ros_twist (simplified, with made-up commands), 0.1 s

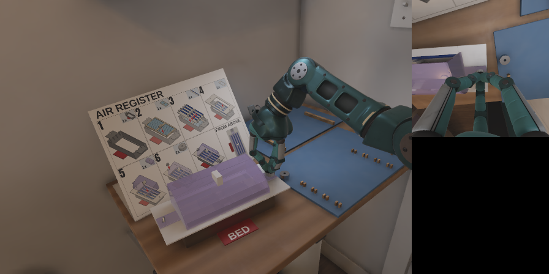R 357 94 84, 0 5 -100, -51 -86 -4, 0, tips 0 -8 153, 6 4 153, -6 4 153. Base. Camera -157 422 525, 83 -27 -49, -37 -92 -12

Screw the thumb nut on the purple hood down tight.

twist: {linear: {x: -0.001, y: 0.003, z: -0.001}, angular: {x: -0.01, y: 0.08, z: -1.63}}
gripper: {position: 0.000}
thumb: {thumb_x: 0.000, thumb_y: 0.000, thumb_z: 0.000}
index: {index_x: 0.000, index_y: 0.000, index_z: 0.000}
middle: {middle_x: 0.000, middle_y: 0.000, middle_z: 0.000}
cmd_vel: {linear: {x: 0.000, y: 0.000}, angular: {z: 0.00}}
